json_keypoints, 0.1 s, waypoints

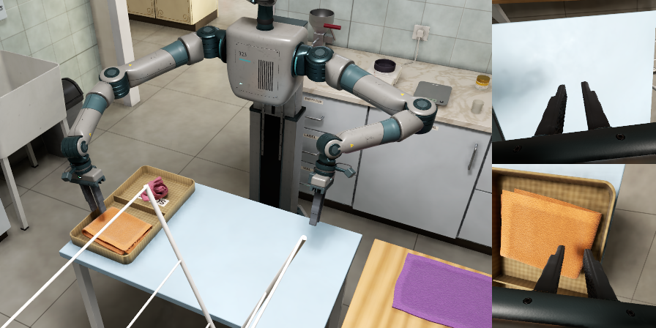R 770 -334 891, 0 17 -98, 0 -98 -17, 32. L 560 417 959, 34 1 -94, 94 1 34, 26. Base. Camera 1766 738 2092, -73 -35 -59, -43 90 0
{"right": {"points": [769.6, -354.5, 1008.9, 770.1, -307.9, 895.2, 769.9, -359.3, 886.1]}, "left": {"points": [519.1, 416.0, 1071.7, 581.8, 416.8, 966.8, 538.5, 416.5, 951.0]}, "base": [0.0, 0.0, 0.000]}

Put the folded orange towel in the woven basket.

{"right": {"points": [763.5, -353.3, 1070.0, 764.4, -302.6, 957.2, 764.4, -361.9, 946.6]}, "left": {"points": [519.6, 417.1, 1071.7, 582.2, 417.9, 966.8, 538.9, 417.5, 951.0]}, "base": [0.2, -0.5, -0.001]}
